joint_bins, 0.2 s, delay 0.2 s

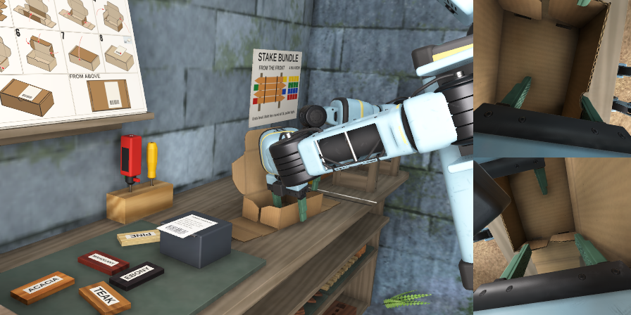R joints 90 34 -77 83 80 -82 -38, 545 -173 76, -2 16 -99, 100 -8 -3, 80. L joints 85 3 -81 63 76 -74 -40, 514 -60 18, -7 -26 -96, -99 13 3, 75. Torso joints 456. Base. Camera -93 1075 466, 56 -79 -23, -81 -59 6

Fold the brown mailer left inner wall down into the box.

128 129 128 130 128 128 130 185 136 133 125 140 134 125 136 176 128 128 128 128
